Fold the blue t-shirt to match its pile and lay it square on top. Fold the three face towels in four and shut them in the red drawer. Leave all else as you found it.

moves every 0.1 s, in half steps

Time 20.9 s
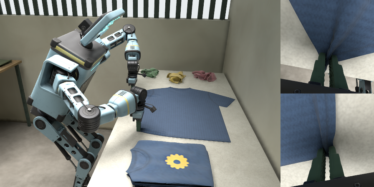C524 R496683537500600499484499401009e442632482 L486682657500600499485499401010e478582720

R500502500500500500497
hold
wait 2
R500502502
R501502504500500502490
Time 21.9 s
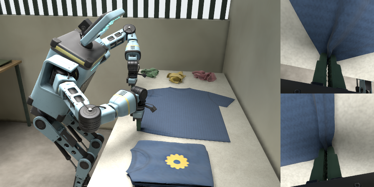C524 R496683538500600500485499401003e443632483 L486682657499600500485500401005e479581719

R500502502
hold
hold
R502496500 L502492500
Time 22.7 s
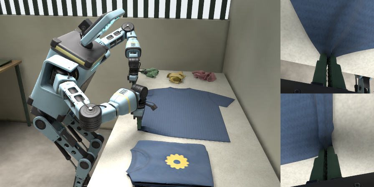C524 R497680538500600500485500401003e443631483 L488676656499600500485500401005e477578720

R506480497 L518458497
R508480499 L522454498
R508478499 L528452498
R510478498 L532452497
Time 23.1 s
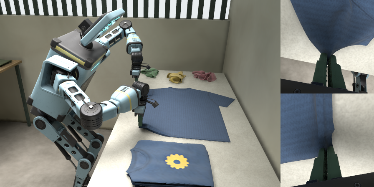C524 R498676538500600500484500401003e444629483 L493666656499600500485500401005e474574721

R510480498 L536454496
R510482498 L542454495
R512482498 L544456495e500494498
R512482500 L546458495
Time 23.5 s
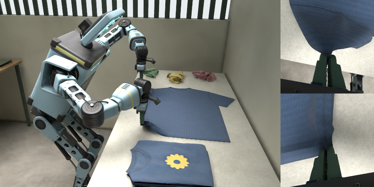C524 R501671537500600500484500401003e446627484 L502655654499600499485499401005e473571721

R510484500 L546464495
R510488498 L546468495
R510490496 L542474495
R508492499 L538478496
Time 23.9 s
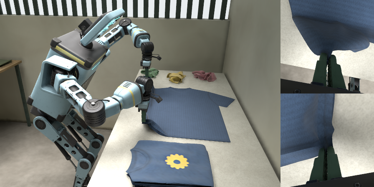C524 R503668537499600500484500401003e448626485 L512648653499600499485499401005e474570718

R508494499 L534482497
R506494499 L530486495
R506496499 L526488496
R504498499 L516492497
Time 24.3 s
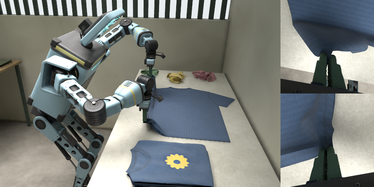C524 R504667537499600500484500401003e449626486 L517645652499600499484499401005e476569715

hold
hold
hold
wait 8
B502500500
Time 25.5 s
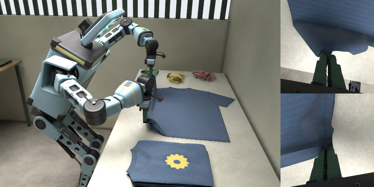C524 R505667537500600500484500401003e449626486 L518645652499600499485499401005e476569714

B511500500
B527500500
B542500500
B550500500
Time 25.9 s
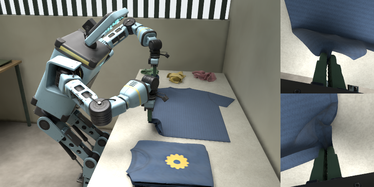C524 R511666536500600499485500401003e459626484 L524644651500600499485499401005e486569713

B551500500
B544500500
B531500500
B514500500
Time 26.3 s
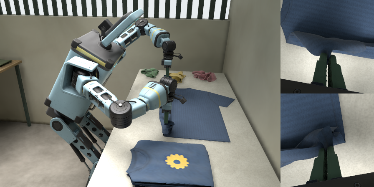C524 R534668532499600500484500401003e477626481 L548645647499600499485499401005e505569710

R494496501500500498500
hold
hold
hold
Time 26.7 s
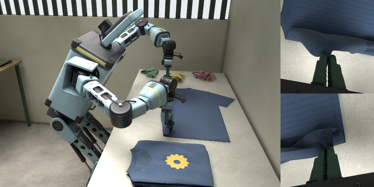C524 R533667532500600500485500401003e478626481 L547645647500600499484499401005e505569710

hold
hold
L498500500
hold
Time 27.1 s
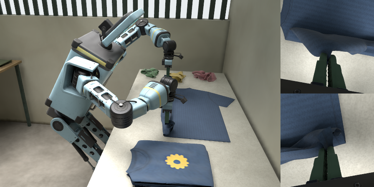C524 R534667532500600500484500401003e478626481 L547645647499600499485499401005e505569710

hold
hold
hold
hold
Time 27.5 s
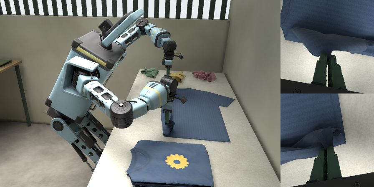C524 R534667532500600500484500401003e478626481 L547645647499600499485499401005e505569710

hold
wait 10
R502502500500500502500 L512502498e508512501
R504504499501500504500 L526506496500500498500e516522497
R506506499501500506500 L536512496e519522491
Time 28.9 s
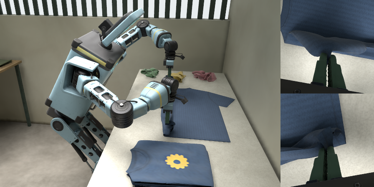C524 R534668532498600500484500401003e478626481 L551646647500600499485499401005e507572709

R508506497501500506500 L540514496502500498500e520518485
R508506497501500506500 L544514495501500496500e522522484
R508508497501500508500 L548520494e524530486
R508510499502500510500 L554526493499500496500e527532479
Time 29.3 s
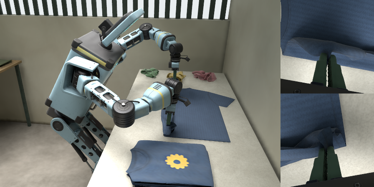C524 R536669531493600501485500401003e480626483 L559649646502600499485500401005e512577706

R510512498502500510500e514494510 L558530493499500494500e527534477
R510514496502500510500e514488510 L558532493501500494500e527540477
R510512496502500512500e516490514 L555536491501500494500e526540476
R510512496502500514500e517496516 L553540491499500494500e525546478
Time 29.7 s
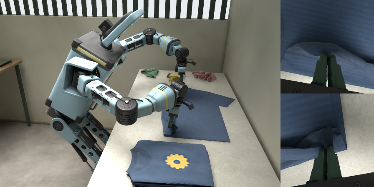C524 R538672531484599503485500401003e483625485 L573657643506600499484500401005e518585701

R510512496502500514500 L550544494499500494500e523544478
R508512499502500512500 L544544495e521546478
R506512499500500510500e514494514 L538540494499500496500e516558487
R506512497500500510500e514492512 L530538495499500496500e511570494
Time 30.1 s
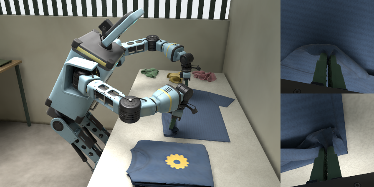C524 R540675530475597504485500401003e487624489 L582667642508600499485500401005e522596696

R506508497501500508500e512492510 L526532496e508578497
R504506499501500506500e508496509 L520528497501500496500e504590499
R504506499501500506500 L514524502501500496500e500566500
L509516505e496524503
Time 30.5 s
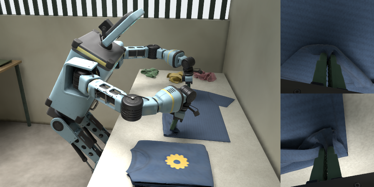C524 R541676530470595505485500401003e489623491 L586672642510600499485500401005e524613696

R500502498 L504506501
hold
hold
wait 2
R500500500
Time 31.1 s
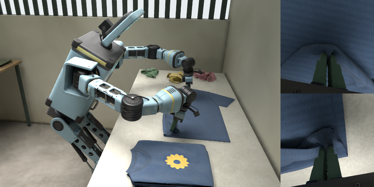C524 R541676530470595505485500401003e489623491 L586673642510599499484500401005e524613696

hold
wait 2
R496494501500500502500 L496486501
R492486501e499486494 L488474500500500502500e499476506
R490482502e498478490 L482468501501500504500e495462507
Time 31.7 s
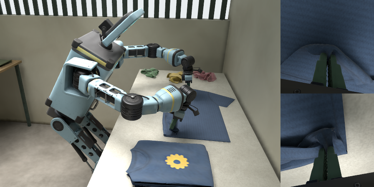C524 R540675530469595505485500401003e489622491 L585669642510600499484500401005e524611696

R490480500e496480490 L478466502499500504500e495460509
R488480500500500502500e495486493 L476464502499498504500e496460513
R486480502e497486492 L472462504501498506500
R482478503500500502500e494480489 L468458505501500506500
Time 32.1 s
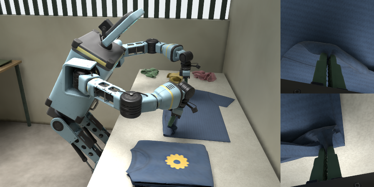C524 R537670531468595505485500401003e488618489 L579661643506600499485500401005e522603699

R480476501500500502500e492476487 L464456504501500506500
R478474502501500504500e490478487 L458454505501500506500
R474476504e488486488 L454454505501500508500
R472478504501500504500e488482486 L449454508501500508500
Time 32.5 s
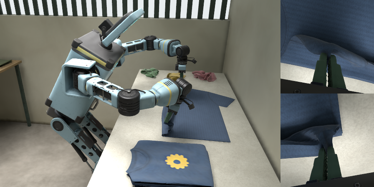C524 R533665531467594505485500401003e486614486 L571652644502600500485500401005e520598704

R468480503501500504500e488474486 L442454507500500510500
R464482504501500506500e485480484 L435454508500500512500
R462480504501500506500 L431450509502500512500
R458484505501500508500 L425456510502500514500
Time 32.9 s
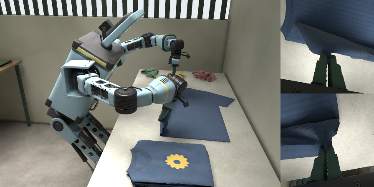C524 R525662532463593506485500401003e482610483 L557642646495600501484500401005e516594709

R458482505501500506500 L423456510502500512500
R457488507501500506500 L423466510502498512500
R457492507501500506500 L425476510502498514500
R458498505501500508500 L431488509500500514500e485498521
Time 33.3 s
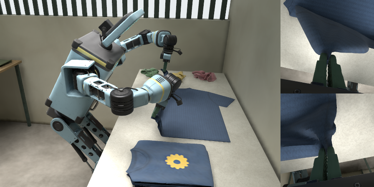C524 R514658533459591507485500401003e479610479 L539634649485599503485500401005e511590715

R460502504501500508500 L436498508500500514500e487506520
R462510504501500506500 L440510508502500514500e488502516
R464520504499500506500 L447518509502500514500e486492514
R466522503501500506500 L452522506502500512500
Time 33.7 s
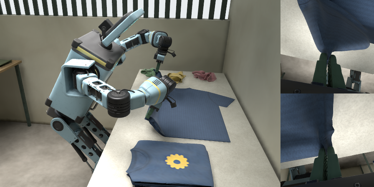C524 R506661534455589507485500401003e475611477 L526637651476597504485500401005e508589719

R468526505501500506500 L456526505502500512500
R472526504501500506500 L461526506500500510500
R476524504 L466526505500500510500
R478522502501500504500 L468526505501500508500
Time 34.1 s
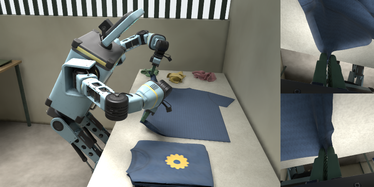C524 R500666535452587508485500401003e473614475 L518642652469595505485500401005e506591722

R478522502501500504500 L472526504501500506500
R486514500 L482516503501500504500
R496504501
hold
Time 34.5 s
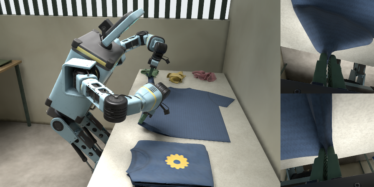C524 R498669535451587508485500401003e472615475 L515645653466594505485500401005e506593723

hold
hold
hold
hold
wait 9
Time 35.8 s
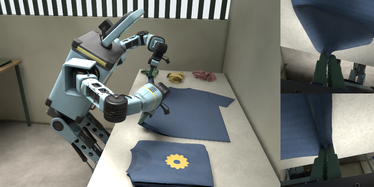C524 R498669535451587508485500401003e472615475 L515645653466594505485500401005e506593723

R506500499501500504500 L512500498
R514500496501500508500 L524500496500500502500
R519500495502500510500 L534502495e516508483
R522500497502500510500 L538504496500500502500
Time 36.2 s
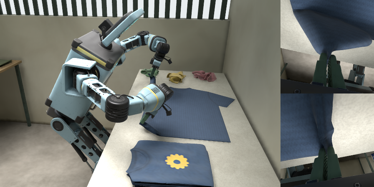C524 R500669535448585509485501401003e474616476 L518645652466594505485500401005e508593721

R524500496500500512500 L542506495500500502500
R526500496500500514500e526496520 L546506495500500502500
R527502494503500516500e530492526 L553508491500500502500
R531500493503500516500e533484527 L558510493502500502500
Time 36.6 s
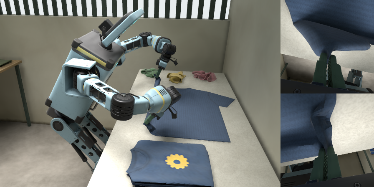C524 R506669534438578510485500401003e480616481 L530646650464593505485500401005e512593716

R533502493503500516500e535484531 L560516492502500500500
R532504495502500514500e536488533 L560520492499500496500
R530506495502500512500e534488533 L560524492
R527508494500500512500e530488534 L556530493499500494500
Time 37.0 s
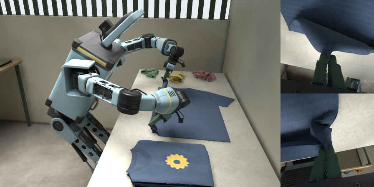C524 R513670532430570511484500401003e487613487 L543651648465593505485500401005e517596709

R525508494500500510500e527496532 L549530492
R523508494502498510500e523500531 L543530493501500494500
R517510495501498508500e521500527 L538530496
R514508498501500506500e518504521 L532526497499500496500
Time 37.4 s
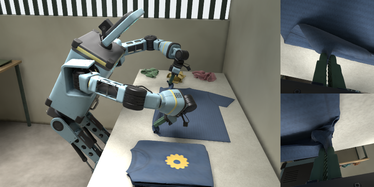C524 R518672531425565512485500401003e492612494 L552657647468594505485500401005e520598703

R512506498501500506500e513506518 L526524496499500496500
R510504496501500506500 L522518497
R506502499 L514510498
hold
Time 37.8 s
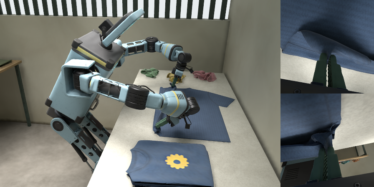C524 R520673531422562512485500401003e494614497 L557661646469595505485500401005e521600700

hold
hold
hold
hold
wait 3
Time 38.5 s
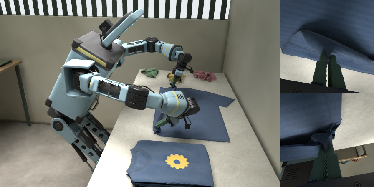C524 R520673531422562512485500401003e494614497 L557661646469595505485500401005e521600700

R504502499500500498500 L508506499499500496500
R510504498499500496500 L516514497499500494500
R514506498499500494500 L524520496499502492500
R514506498497500492500 L530524497498502490500
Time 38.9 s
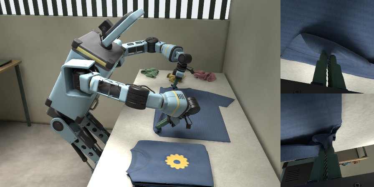C524 R521673531423563512485500401003e495614498 L559663646472596504485500401005e522601699

R516506499496500490500 L536528496498500486500
R518506499498500490500 L538532496498500486500
R518506497498500490500 L536530494498500486500
R518506497498500490500 L534526495498500488500
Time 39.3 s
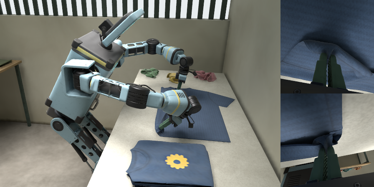C524 R525675530428568511485500401003e495613499 L567670645481598503485500401005e523603697

R514506500499500492500 L528520496498500490500e503518493
R510504498 L520516499499500492500e504524497
R506502499500500498500 L510508500
hold
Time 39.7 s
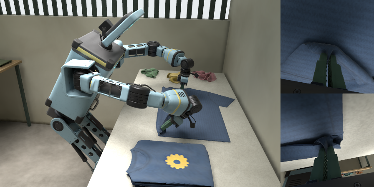C524 R528676530431572511485500401003e496613499 L572674644487599502485500401005e524607696

R500498500 L502498500500500498500
L500500500
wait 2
L500500500
hold
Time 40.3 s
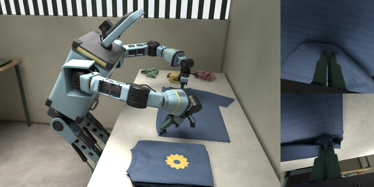C524 R528676530431572511485500401003e496613499 L572674644488599502485500401005e524607696

R500500500500500500540 L500500500500500500540
R500500500500500500540 L500500500500500500540
R500500500500500500540 L500500500500500500537
R500500500500500500527
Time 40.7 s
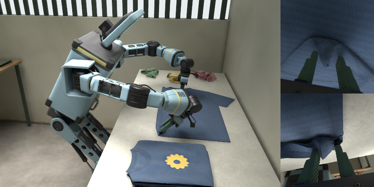C524 R528676530431572511484500401030e496613499 L572674644488599502485500401035e524607696

hold
hold
hold
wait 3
R514498498499500492500 L510500496499500496500e502516498
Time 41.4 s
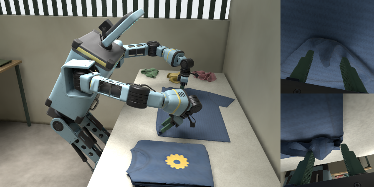C524 R528676530432572511484500401050e496613499 L573674644488599502485500401050e524607696

R528496496497500484500 L522498497499500492500e502534498
R538490494496500476500 L530494497500500488500e500538498
R539486494496500472500 L530490499500500486500e502512498
R536476494495500468500 L524480496498500488500
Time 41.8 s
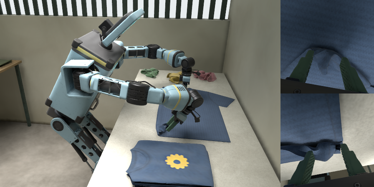C524 R536673529446584509485500401050e495609498 L579672643497600501485500401050e524612696

R530468497494500464500 L517472495498500490500
R525460502494500464500 L510464496
R519458505495500468500 L504456499
R511462504496500476500e478462479 L502456502
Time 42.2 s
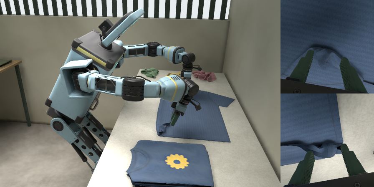C524 R541665529468595505485500401050e491601492 L580664642500600500485500401050e524608696

R507468503497500482500 L500466502
R505482503498500490500 L500480500
R502494502
hold
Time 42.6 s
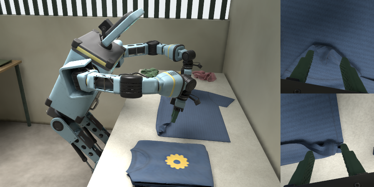C524 R542661530474597504485500401050e488597491 L580660642500600500485500401050e524605696

hold
R490500502499500496476 L489502498500504498526
R480502503498500490500 L477504496499508496500e493490519
R474502504498500488500 L471506497499510496500e491480522
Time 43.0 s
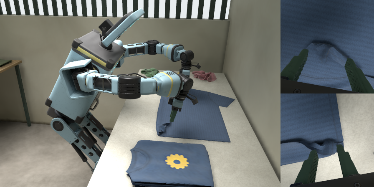C524 R539662530479598503485500401029e486597488 L577661642502600500481501402076e523605698

R474504504498500490500 L471506497500510498500e491474518
R477504506500500488500 L471508497499510496500
R475508506500500488500 L471510497499510496500
R472510504498500486500 L469516497499512496500
